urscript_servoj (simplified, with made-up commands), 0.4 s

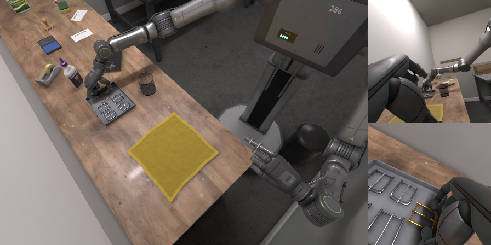R joints 25 52 55 60 -55 -6, 684 -698 5, 4 15 -99, 97 -25 0, 26, tips 20 25 129, 21 84 130, 8 53 74, -12 52 66, -26 50 60. L joints 28 16 90 107 -91 -40, 547 90 192, -36 -74 -57, -21 66 -72, 83, tips 18 13 147, 18 -124 148, 7 -52 88, -12 -48 79, -26 -46 71. Torso joints 847. Camera 896 51 846, -37 -31 -88, -62 78 -2
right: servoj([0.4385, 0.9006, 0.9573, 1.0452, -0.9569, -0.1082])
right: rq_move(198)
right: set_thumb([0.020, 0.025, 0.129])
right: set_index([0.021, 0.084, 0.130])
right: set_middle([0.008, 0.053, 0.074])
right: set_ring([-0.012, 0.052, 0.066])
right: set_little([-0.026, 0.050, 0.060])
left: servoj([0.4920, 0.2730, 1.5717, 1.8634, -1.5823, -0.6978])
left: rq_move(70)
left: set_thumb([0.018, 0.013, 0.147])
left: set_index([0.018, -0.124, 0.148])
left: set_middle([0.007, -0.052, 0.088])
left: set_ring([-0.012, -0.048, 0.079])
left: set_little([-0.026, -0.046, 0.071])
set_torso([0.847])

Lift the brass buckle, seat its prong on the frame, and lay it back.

right: servoj([0.4357, 0.9057, 0.9702, 1.0435, -0.9646, -0.0973])
right: rq_move(195)
right: set_thumb([0.020, 0.024, 0.129])
right: set_index([0.020, 0.085, 0.130])
right: set_little([-0.026, 0.050, 0.061])
left: servoj([0.4918, 0.2736, 1.5726, 1.8641, -1.5820, -0.6972])
left: rq_move(69)
left: set_index([0.019, -0.124, 0.147])
left: set_middle([0.007, -0.052, 0.089])
left: set_ring([-0.011, -0.048, 0.079])
left: set_little([-0.025, -0.046, 0.071])
